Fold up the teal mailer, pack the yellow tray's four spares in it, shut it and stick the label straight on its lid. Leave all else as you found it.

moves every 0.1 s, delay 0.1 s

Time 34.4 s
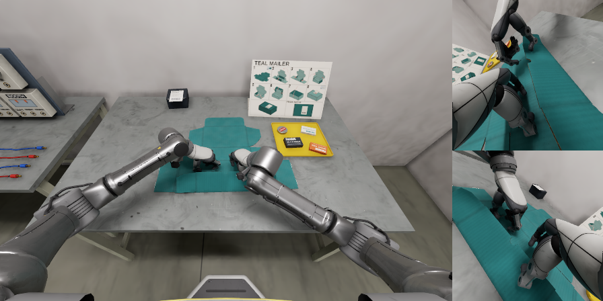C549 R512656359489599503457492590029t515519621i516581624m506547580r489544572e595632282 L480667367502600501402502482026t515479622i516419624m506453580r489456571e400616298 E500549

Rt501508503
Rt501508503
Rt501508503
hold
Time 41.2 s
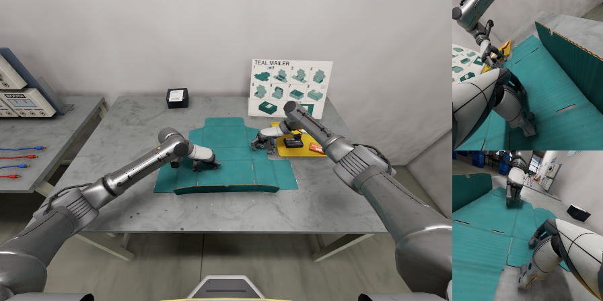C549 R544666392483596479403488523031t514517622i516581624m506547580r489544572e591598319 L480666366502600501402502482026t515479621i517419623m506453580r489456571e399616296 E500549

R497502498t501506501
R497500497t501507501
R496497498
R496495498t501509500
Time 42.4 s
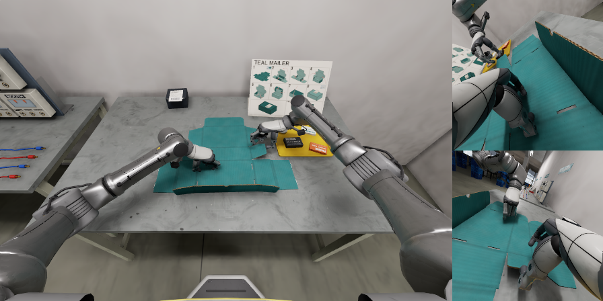C549 R539652392468593482406472522030t514518621i516581624m506547580r489544572e597599315 L480666366502600501402502482027t515480622i517420623m506453580r489456571e399616296 E500549

R477491499500500507500e496502500 Li499489505
R475495500500500504500
R475500501 Lt500500502
R476503501t499497504
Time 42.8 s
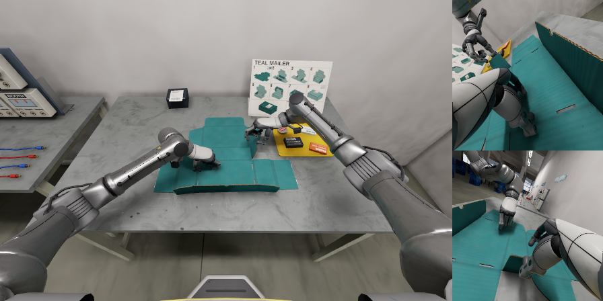C549 R530648392463592483408467522012t518535618i516581624m506547580r489544572e596599316 L480666366502600501402502482026t515479622i517419624m506453580r489456571e400616297 E500549

R478506501t498492504
R479509500500500501500t498490504
R479511498504499500500t498491502
R479514496508498499500t499493501 Li500489504
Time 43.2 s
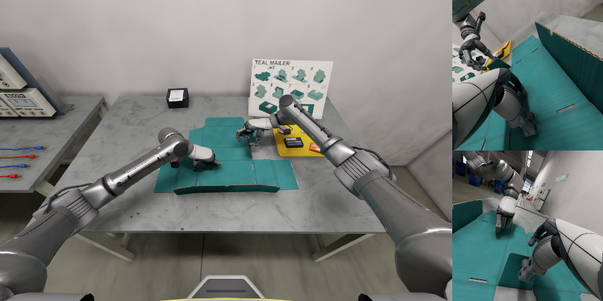C549 R521651391463592484408467521023t515525623i516581624m506547580r489544572e591602316 L480666366502600501402502482026t515479622i516419624m506453580r489456571e399616296 E500549

R480516496507498499500t499495500
R480518498t499496500
R482520500
R486522500t500499500
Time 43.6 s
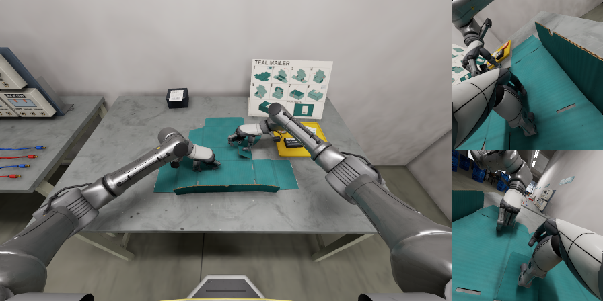C549 R513659391464593489407466517029t514519623i516581624m506547580r489544572e585605316 L480666366502600501402502482026t515478622i517419624m506453580r489456571e400616296 E500549

R493516500t500500499
Rt500501499 Li499490504
R500504500 L500517496t499502502
Rt500501501
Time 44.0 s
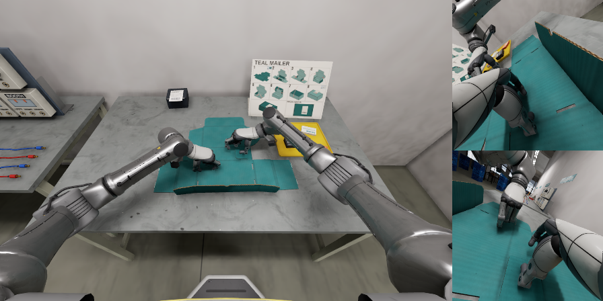C549 R511662391465593489407467517028t515520621i516581624m506547580r489544572e582606316 L480666366502600501402502482026t515478622i516419624m506453580r489456571e399616297 E500549

hold
hold
L500504497499499502500t499504501i499488503
Rt500501502 L500490498499496502500t500499501i500497502
Rt500501502 L501479497499490501500t501495500i501505500
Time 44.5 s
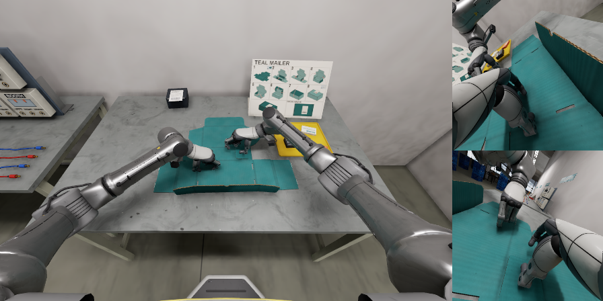C549 R511662390465593489407467517027t515521621i516581624m506547580r489544572e583606315 L480665365501600500402501480032t515481623i516412626m506453580r489456571e399615295 E500549

L502471496500485501500t502491500i502514498
L503470493500483501500t501495499i501511498
L503472492500482500500t500500499i500502498
Rt499497502 L502473493500482500500t500493497i501508496m500500498r500500498
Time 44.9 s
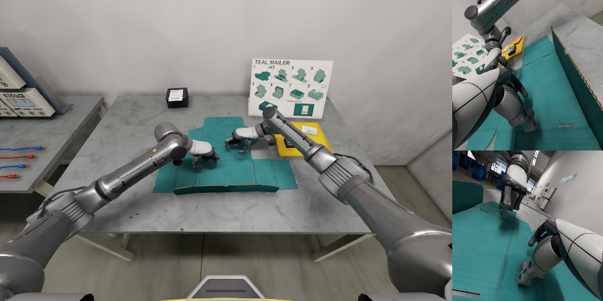C549 R511662390465593490407467517025t515523622i516581624m506547580r489544572e583606315 L481653362500600500410500457018t516473622i517426624m506453580r489456571e397617292 E500549

L502473493500483500500t500501500i500502500m500499500r500501500
Rt499496502 L503477492500483500500t500500501i500500501m500500501r500500501
L504481490500482501500t500493499i501507499m500500499r500500499
L503486487500482501500t500500501i500499501m500500501r500500501
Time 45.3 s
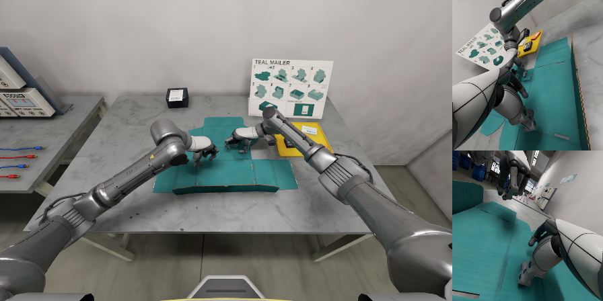C549 R511662390465593490407467517026t515522622i516581624m506547580r489544572e583606315 L482643359500600500424500435014t516471622i518429623m507453580r489457571e399620289 E500549

Rt499496501 L503490485500483501500t500500501
L503495484500483500500t499503501r500500501
Rt499495501 L504497483500482501500t500501500
L504499482500482501500
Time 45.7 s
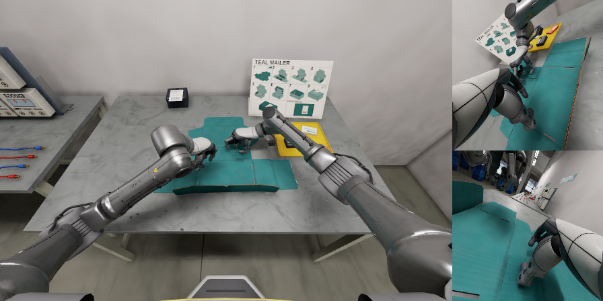C549 R511662390465593490407467517026t515522622i516581624m506547580r489544572e583606315 L483640353501600500444500417014t516471622i518427624m507453581r489457571e404626285 E500549

L504498482500483501500
L503499482500483501500
Rt499495501 L503499482500482500500
L503499481499482500500
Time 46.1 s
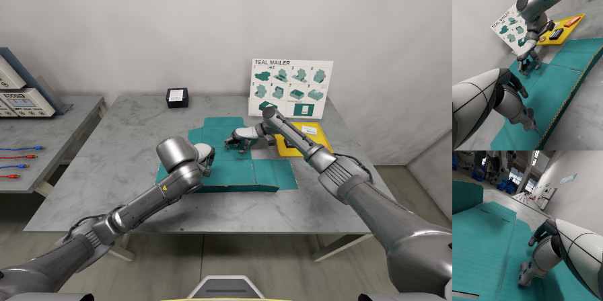C549 R511662390465593490407467517026t515522622i516581624m506547580r489544572e583606315 L484639346501600501468501405015t516471622i518427624m507453581r489457571e412632280 E500549

R502501498t499494502 L504500481499483501500
R506492498 L504501482499483502500
R512482498 L504505483500483501500
R518477499e519491500 L503518487500486501500
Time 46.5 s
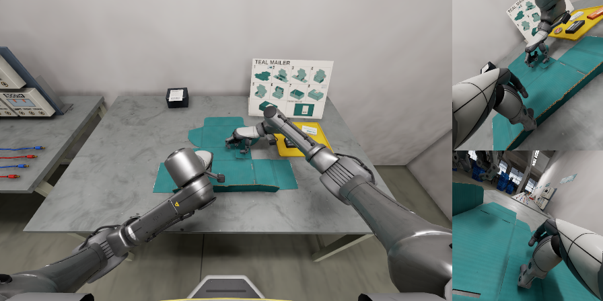C549 R513659390465593489407467517031t514517624i516581624m506547580r489544572e586605314 L486639338501600501494501400015t516471622i518427624m507453581r489457571e421637275 E500549

R521478499t500500499 L502530491499490501500t500498500i500502500
R523482499t500503499 L501528496499495501500t501495500i500506500
R525484498500500500500t501504499 L500520499
R530479491503498499500 L500516500t501495500i501506500
